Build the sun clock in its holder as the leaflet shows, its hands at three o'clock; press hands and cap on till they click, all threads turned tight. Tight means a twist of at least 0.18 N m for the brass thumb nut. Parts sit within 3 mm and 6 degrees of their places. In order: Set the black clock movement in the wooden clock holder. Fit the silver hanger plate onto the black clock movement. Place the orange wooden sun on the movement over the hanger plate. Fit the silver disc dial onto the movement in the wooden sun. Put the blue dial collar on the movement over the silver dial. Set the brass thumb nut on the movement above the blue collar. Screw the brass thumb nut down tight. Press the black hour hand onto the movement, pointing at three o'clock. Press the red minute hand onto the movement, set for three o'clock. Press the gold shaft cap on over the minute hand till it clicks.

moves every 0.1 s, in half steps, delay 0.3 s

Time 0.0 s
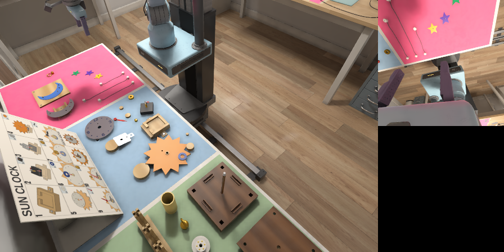C552 R375619486489599501438492578072e451542517

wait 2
R502502495
R504504488498498501500
R504506479497496503500
R505508470495494504500
R510510461493492505500
R513512453491490506500
R517516446490490506500
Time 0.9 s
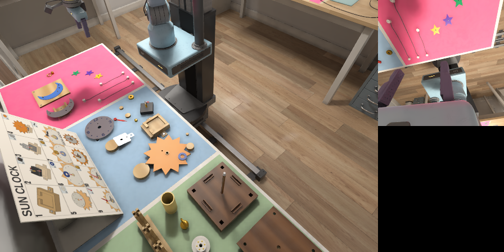C552 R376620482487599499436493577072e452542515

R519518440488490507500
R525518434486488508500
R530520430486488508500e508504493
R536522423484488509500
R540522419481488508500
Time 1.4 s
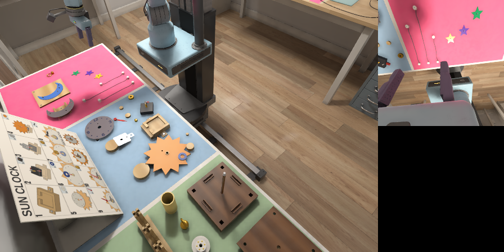C552 R381624467482597487429496571072e455544512

R549524418481488508500
R555526417481488508500
R563524416480490508500
R564524420480492508500
R572528421480492508500
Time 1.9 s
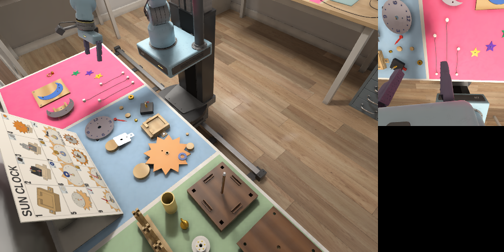C552 R393631445477593470422501563072e459546508

R576528426480494508500
R579526433480496508500
R581526439479496506500
R582528447479500506500
R579526455479504506500
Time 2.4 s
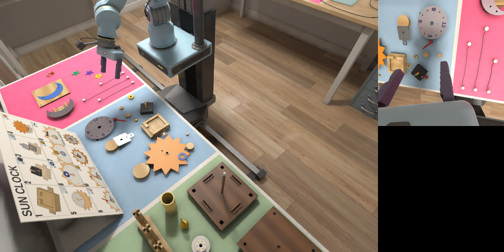C552 R415639423472582450418506557072e467549503

R576524463481506508500
R563524470483508507500e524514484
R556522477485512506500e517514484
R540520486487516505500e516514485
R529518491490518506500e517516484
